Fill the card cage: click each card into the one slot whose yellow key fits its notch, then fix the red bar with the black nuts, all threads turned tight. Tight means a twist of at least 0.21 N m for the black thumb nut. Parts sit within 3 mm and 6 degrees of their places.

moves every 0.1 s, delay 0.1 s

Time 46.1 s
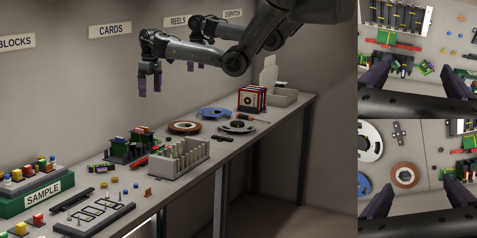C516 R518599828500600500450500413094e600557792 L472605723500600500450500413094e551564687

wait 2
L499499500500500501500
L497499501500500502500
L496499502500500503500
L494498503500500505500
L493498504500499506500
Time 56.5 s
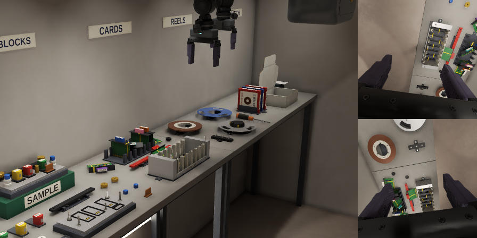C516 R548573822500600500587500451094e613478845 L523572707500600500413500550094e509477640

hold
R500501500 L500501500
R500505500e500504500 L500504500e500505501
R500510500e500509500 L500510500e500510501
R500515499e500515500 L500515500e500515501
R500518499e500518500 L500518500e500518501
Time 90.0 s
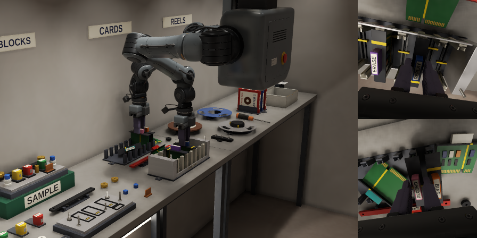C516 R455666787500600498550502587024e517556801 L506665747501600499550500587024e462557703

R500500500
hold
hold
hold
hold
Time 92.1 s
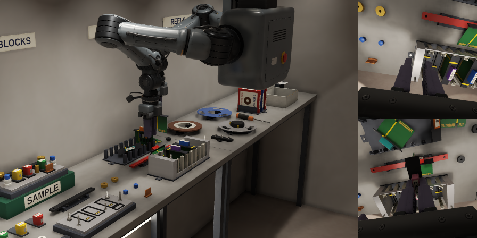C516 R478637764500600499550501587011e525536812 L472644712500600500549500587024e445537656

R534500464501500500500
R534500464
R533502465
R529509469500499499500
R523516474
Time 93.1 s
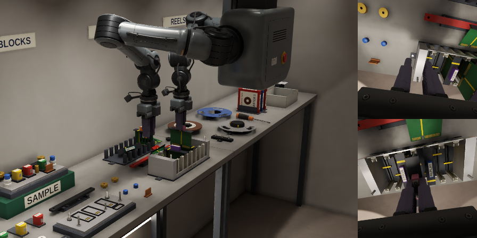C516 R502646740500600500549500587011e518544803 L471644711500600500549501587024e445537654

hold
R500502500
R499505500
R499509500499501500500
R500514500
R501519500e498510498
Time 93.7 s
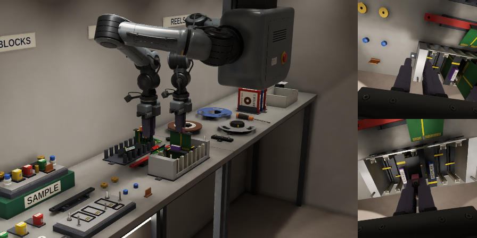C516 R502649740500600499550500587011e518545803 L471644711500600500549501587024e445537654

R500522500500501501500e498511496
R499524500
R500525500
R500523500
R500519500
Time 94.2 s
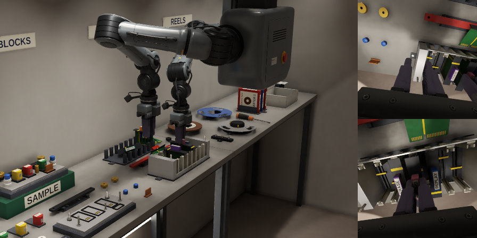C516 R502662739499600499551501586011e517553801 L471644711500600500549501587024e445537654

R500516500
R500513500
R500513500
R500515500
R500516500
hold
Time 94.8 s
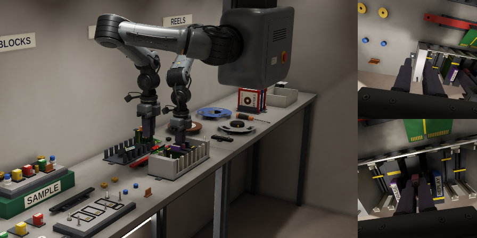C516 R502666739500600500550501586011e517557800 L471644712500600500549500587024e445537654

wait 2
R500508500
R500502500
R500499500
R500498500
hold
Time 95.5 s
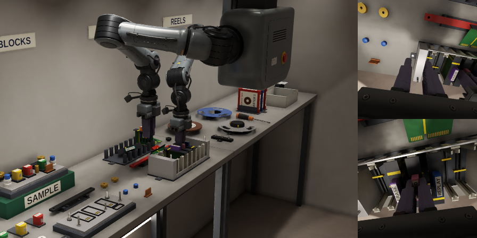C516 R502666739500600500550501586011e517557801 L471644711500600500549501587024e445537654

hold
hold
R500498500500500500513
hold
hold
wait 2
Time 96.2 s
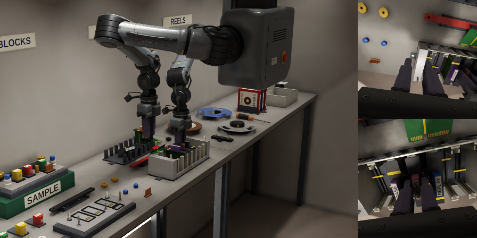C516 R502665739500600500550501586024e517557800 L471644711500600500549501587024e445537654

R500500500
R500496500 L498502503500501499536
R500489500 L495504508500504498500
R501482508 L490507517500509497500
R504477521 L485511527500513495500
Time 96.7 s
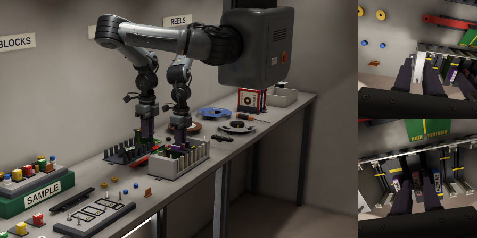C516 R502662739500600499550501586024e517555801 L470645714502600499553499584024e445537655

R508477534e519478529 L482515534500516494500
R511481543e527477535 L480516537501519494500
R512484546e533480537 L480516537501519493500
R512485547e535483534 L480516538502519493500e509508537
R511486546e537484531 L480516537502519493500
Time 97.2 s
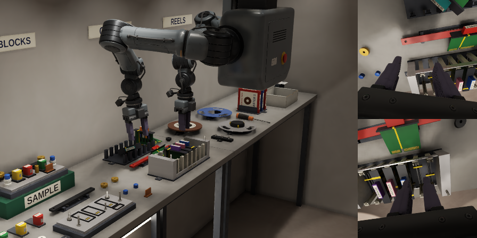C516 R506651761499600499550501586024e529544817 L458654732514599498577490563060e447543670

R510486544e538485528 L478515537503519493500
R510489537e531489520 L479516536503518493500e517521540
R507492525 L479515535503517493500e523529542
R503496514 L483513528503514495500e523530537
L488508520503510497500e520522527
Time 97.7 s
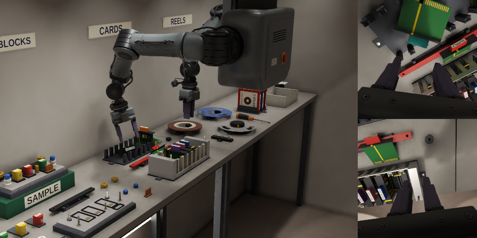C516 R511644780499600499550501586024e547537831 L447662752527596496592475532060e455553694

R500500501 L492505511502505498500
L496502504
hold
hold
L499500500
hold
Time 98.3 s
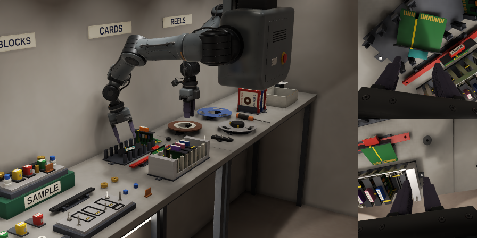C516 R511644781500600500550501586024e548537832 L444664756529596497593472525060e461559702

hold
L501504500500501500500
L503509500
L505515499
L505519499
L505518499
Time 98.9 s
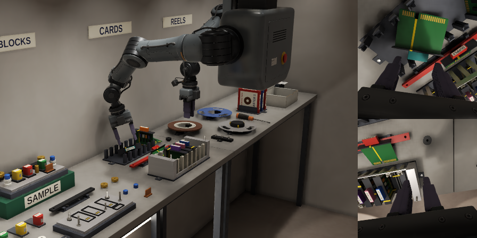C516 R511644781500600500550501586024e548537832 L445668756529596496593472524060e462562703

L505515500
L503510500501500501500e502511500
L502506500e501509499
L500502499500500500500e500503500
hold
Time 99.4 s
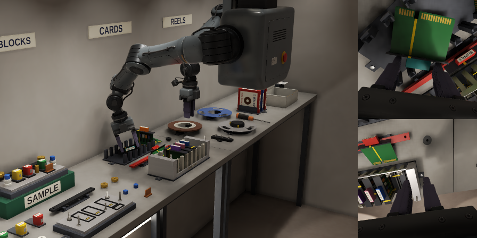C516 R511644781500600500550501586024e548536832 L448675756529596497593473524060e464568704

hold
L500500500500500500460
L500500500500500500460
L500500500500500500460
hold
L500500500500500500460
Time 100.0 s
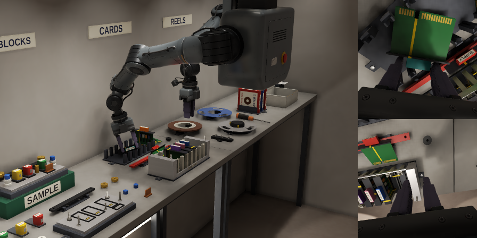C516 R511644781500600500550501586024e548537832 L448675756529596497593473524046e464568704

L500500500500500500490
L500500500500500500490
L500500500500500500490
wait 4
R497497498500504502500 L500498500
R494494495500509505500 L501494500
R490490491498515508500 L503487499
R487487489497521512500 L506480498499497499500
